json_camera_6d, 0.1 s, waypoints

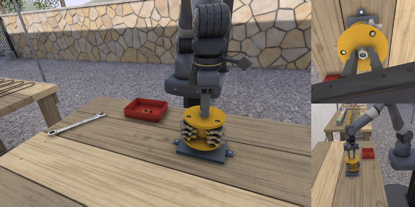R 137 17 490, 7 88 46, -19 47 -87, 27. Base. Camera 1210, -7 -89 -46
{"arm": {"position": [0.137, 0.017, 0.490], "rotation": [0.980, 0.027, -0.196, -0.186, 0.465, -0.865], "gripper": 0.027}, "base": [0.000, 0.000, 0.000]}

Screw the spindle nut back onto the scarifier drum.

{"arm": {"position": [0.136, 0.016, 0.489], "rotation": [0.960, -0.182, 0.211, 0.271, 0.429, -0.862], "gripper": 0.027}, "base": [0.000, 0.000, -0.001]}
